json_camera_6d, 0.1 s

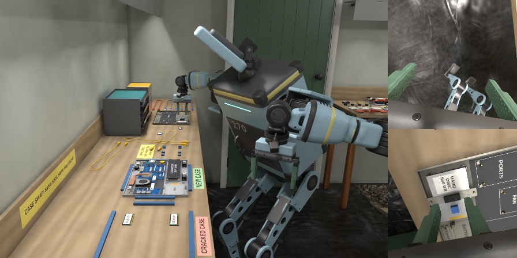R -75 -102 2218, -2 96 28, -100 -2 -1, 38. L 241 154 1048, -1 96 28, -86 -15 48, 110. Base. Camera 591, 1 -96 -28
{"right": {"position": [-0.075, -0.102, 2.218], "rotation": [0.004, 0.284, -0.959, -1.000, -0.017, -0.010], "gripper": 0.038}, "left": {"position": [0.241, 0.154, 1.048], "rotation": [-0.508, 0.235, -0.828, -0.861, -0.154, 0.485], "gripper": 0.110}, "base": [0.000, 0.000, 0.000]}

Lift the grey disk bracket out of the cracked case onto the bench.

{"right": {"position": [-0.077, -0.101, 2.220], "rotation": [0.005, 0.282, -0.959, -1.000, -0.016, -0.010], "gripper": 0.038}, "left": {"position": [0.240, 0.153, 1.050], "rotation": [-0.508, 0.234, -0.829, -0.861, -0.152, 0.485], "gripper": 0.110}, "base": [0.000, 0.002, -0.002]}
